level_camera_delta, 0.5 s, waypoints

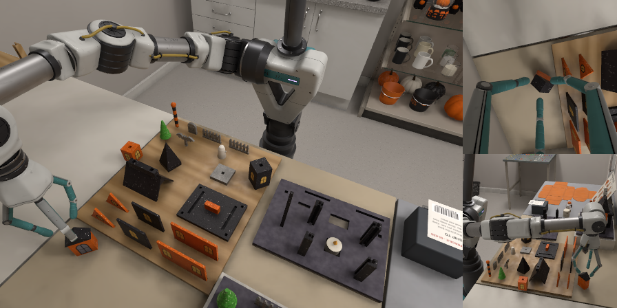R -354 546 281, 0 100 0, 93 0 36, 48, tips 0 -30 200, 27 16 200, -26 15 199. Base. Camera 651, 1 74 68, 100 -1 0

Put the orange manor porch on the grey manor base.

R501564495500499500489t500506499i493496499m505497499 B500500500
